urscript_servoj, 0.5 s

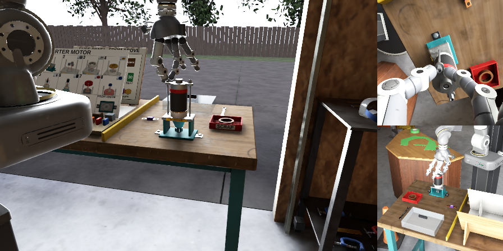R joints 7 9 4 118 -18 62 -16, 497 -26 208, 0 0 -100, 100 -5 0, 11, tips 0 -18 176, 30 125 157, 0 16 178, -30 125 157. Torso joints 787. Base. Camera -167 -529 329, 79 50 -34, 54 -84 1
servoj([0.1245, 0.1549, 0.0716, 2.0589, -0.3102, 1.0841, -0.2854])
rq_move(236)
set_thumb([0.000, -0.018, 0.176])
set_index([0.030, 0.125, 0.157])
set_middle([0.000, 0.016, 0.178])
set_ring([-0.030, 0.125, 0.157])
set_torso([0.787])
set_base([0.000, 0.000, 0.0000])

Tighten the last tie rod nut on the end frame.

servoj([0.1366, 0.1564, 0.0861, 2.0628, -0.3108, 1.0772, -0.4454])
rq_move(255)
set_thumb([0.000, -0.009, 0.172])
set_index([0.030, 0.115, 0.165])
set_middle([0.000, 0.001, 0.172])
set_ring([-0.030, 0.117, 0.164])
set_base([0.000, 0.000, 0.0001])
